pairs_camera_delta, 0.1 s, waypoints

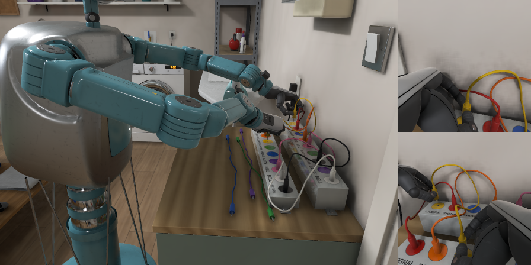R 237 1 1003, 11 41 91, 99 5 -15, 2, tips 18 34 107, 19 57 108, 6 45 65. L 350 -60 1072, 30 90 -33, -91 17 -38, 2, tips 18 -34 106, 19 -57 108, 7 -44 65. Base. Camera 436, 0 -93 -37

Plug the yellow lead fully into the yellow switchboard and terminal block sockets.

R: position x=+0 y=+2 z=+1 grip=-2 thumb thumb_x=+1 thumb_y=+4 thumb_z=-2 index index_x=+1 index_y=-4 index_z=-2 middle middle_x=+0 middle_y=+0 middle_z=-1 | L: position x=+0 y=+3 z=+1 grip=-1 thumb thumb_x=-1 thumb_y=-3 thumb_z=-2 index index_x=+1 index_y=+4 index_z=-2 middle middle_x=+0 middle_y=+0 middle_z=+0
